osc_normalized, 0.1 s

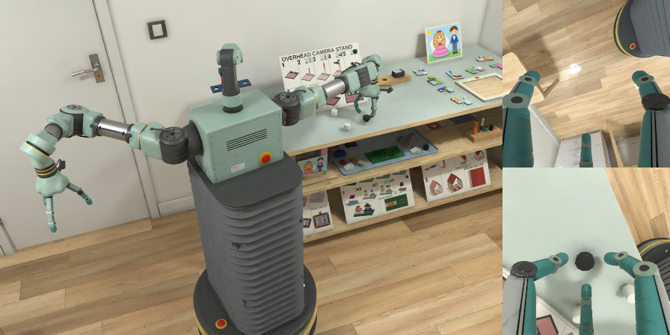R 275 -790 56, 0 1 -100, -30 95 1, 62, tips 0 -39 147, 34 20 147, -34 20 147. L 49 606 253, 0 0 -100, 0 -100 0, 142, tips 0 82 147, 71 -41 147, -71 -41 147. Base. Camera -1270 529 1216, 74 -33 -59, -45 -89 -7

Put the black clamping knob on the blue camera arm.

[-0.002, -0.002, -0.001, 0.000, 0.000, 0.000, 0.12, 0.000, 0.000, 0.000, 0.000, 0.000, 0.000, 0.000, 0.000, 0.000, 0.000, 0.000, 0.000, 0.000, 0.000, 0.000, -1.00, 0.000, 0.000, 0.000, 0.000, 0.000, 0.000, 0.000, 0.000, 0.000, 0.000, 0.000, 0.000]
